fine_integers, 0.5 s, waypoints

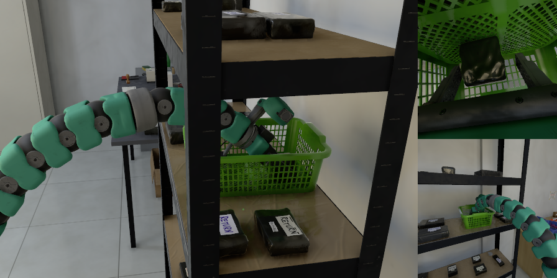R 674 -493 1109, 55 -53 -64, 70 72 0, 88. Camera -181 -861 1549, 76 53 -38, 57 -82 0
67449,-49317,110928,8693,21349,-4058,8773

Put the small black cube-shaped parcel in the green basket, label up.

70034,-43873,119094,7232,19570,-4413,8773
